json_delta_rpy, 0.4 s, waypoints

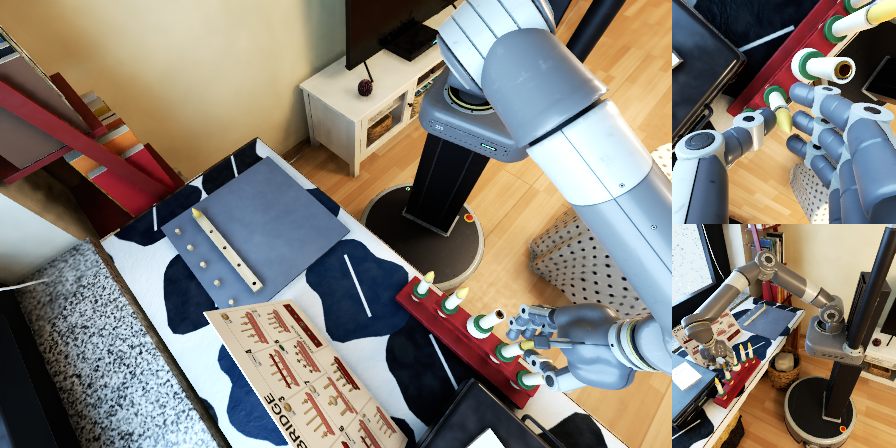R 536 325 228, -4 -20 -98, -87 -47 13, 14, tips 0 -20 176, 30 14 178, 0 18 178, -30 14 177. Base. Camera 792 99 831, -39 -30 -87, -55 83 -4

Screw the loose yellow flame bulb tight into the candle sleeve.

{"arm": {"position": {"x": -0.7, "y": -0.1, "z": -1.1}, "rotation": {"roll": 0.1, "pitch": -6.8, "yaw": -32.4}, "grip": 0.00, "thumb": {"thumb_x": 0.0, "thumb_y": 4.8, "thumb_z": -1.8}, "index": {"index_x": 0.0, "index_y": -0.5, "index_z": -0.9}, "middle": {"middle_x": 0.0, "middle_y": -6.2, "middle_z": -2.1}, "ring": {"ring_x": 0.0, "ring_y": -0.2, "ring_z": -0.3}}, "base": {"forward": 0.1, "left": 0.1, "turn_left": 0.0}}
